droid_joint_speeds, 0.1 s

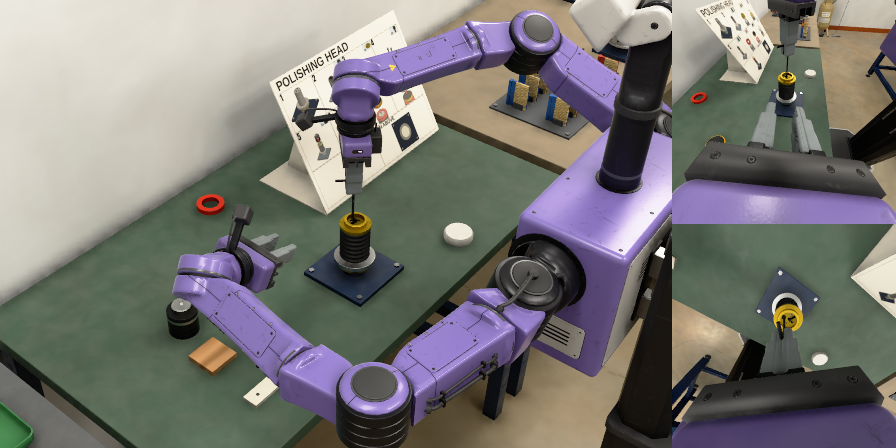R joints 117 0 75 71 87 104 -9, 489 79 218, 0 0 -100, 68 -73 1, 3. L joints 103 87 76 99 132 86 -118, 471 303 228, 11 -92 -38, -99 -5 -15, 25. Torso joints 716. Base. Camera -302 1155 1215, 47 -61 -63, -79 -62 1

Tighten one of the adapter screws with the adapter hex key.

[0.00, 0.00, -0.01, 0.00, 0.01, -0.02, -2.14, 1.00, 0.00, 0.00, 0.00, 0.00, 0.00, 0.00, 0.00, 0.73, 0.000, 0.000, 0.000, 0.00]
